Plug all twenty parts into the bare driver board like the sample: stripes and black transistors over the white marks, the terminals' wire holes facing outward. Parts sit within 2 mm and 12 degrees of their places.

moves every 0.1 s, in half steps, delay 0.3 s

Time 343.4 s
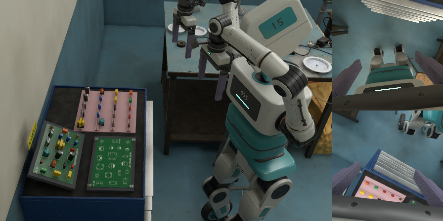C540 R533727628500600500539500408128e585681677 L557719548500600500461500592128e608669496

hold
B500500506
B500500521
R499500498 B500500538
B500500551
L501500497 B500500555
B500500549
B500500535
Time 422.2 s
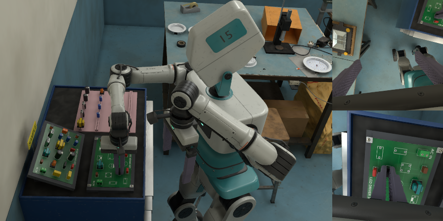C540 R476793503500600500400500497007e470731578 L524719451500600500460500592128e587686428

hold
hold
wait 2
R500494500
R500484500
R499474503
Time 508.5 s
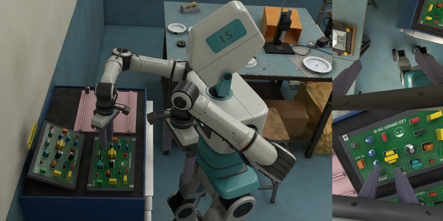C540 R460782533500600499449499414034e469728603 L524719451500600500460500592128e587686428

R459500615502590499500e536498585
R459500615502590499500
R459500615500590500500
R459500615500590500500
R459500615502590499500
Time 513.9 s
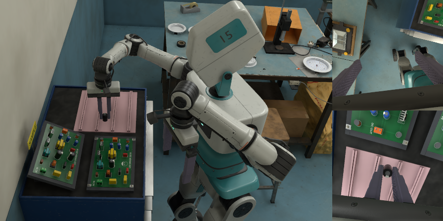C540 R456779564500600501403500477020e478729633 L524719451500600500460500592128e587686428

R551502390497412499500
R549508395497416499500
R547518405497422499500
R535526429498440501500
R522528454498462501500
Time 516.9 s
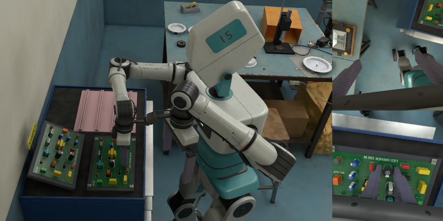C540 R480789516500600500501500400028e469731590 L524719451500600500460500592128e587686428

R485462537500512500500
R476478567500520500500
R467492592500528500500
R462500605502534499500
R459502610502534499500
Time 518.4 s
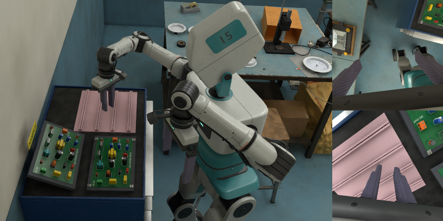C540 R455777583500600499434499425028e486731646 L524719451500600500460500592128e586687428

R483500546503514501500
R492500523501508502500
R497500508
hold
hold
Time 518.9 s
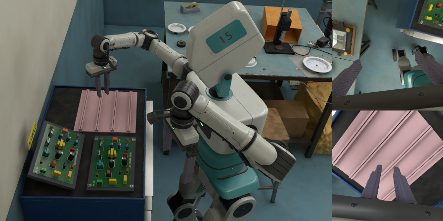C540 R448777604500600500419500441028e496734656 L524719451500600500460500592128e586687428

hold
hold
hold
hold
hold
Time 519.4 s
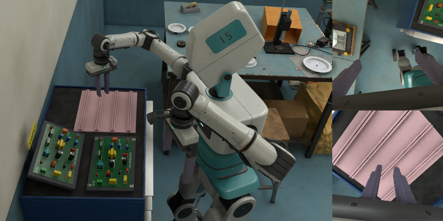C540 R448777604500600500419500442028e496734656 L524719451500600500460500592128e586687428

hold
hold
hold
hold
hold
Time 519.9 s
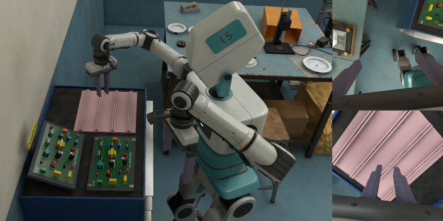C540 R448777604500600500419500442028e496734656 L524719451500600500460500592128e586687428

done
